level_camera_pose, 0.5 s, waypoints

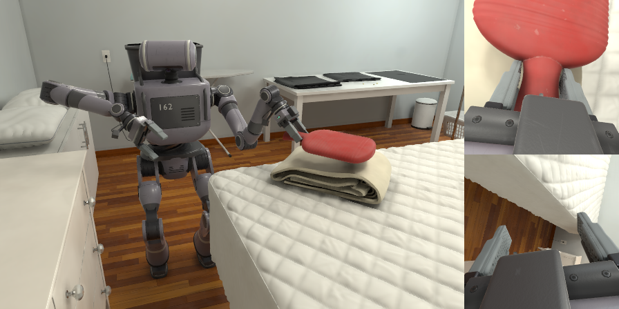R -276 450 1193, 75 53 -41, 46 -85 -26, 94. L 264 437 1258, 57 71 -42, -58 -2 -82, 55. Camera 1418, 0 38 93, 100 1 0
R431613548575553459546415474094 L566609565557571458442498418055

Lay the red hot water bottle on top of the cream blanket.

L576619570561570463450498413047
